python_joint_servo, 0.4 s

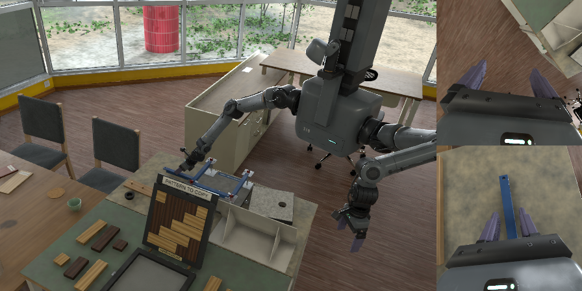R joints 5 63 -58 52 -7 -26 -43, 269 -780 44, 20 -61 -77, -95 -32 0, 42. L joints -37 129 32 117 -65 22 -72, 429 346 472, 0 0 -100, -60 -80 0, 94. Torso joints 692. Base. Camera 1409 589 1413, -62 -56 -55, -70 71 5
right.servo_j([0.083, 1.102, -1.020, 0.906, -0.116, -0.452, -0.749])
right.gripper.move(0.042)
left.servo_j([-0.642, 2.256, 0.564, 2.044, -1.140, 0.381, -1.258])
left.gripper.move(0.094)
torso.move(0.692)
base.move(0.000, 0.000, 0.000)

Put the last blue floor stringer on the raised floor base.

right.servo_j([0.119, 1.013, -1.035, 0.771, -0.090, -0.409, -0.789])
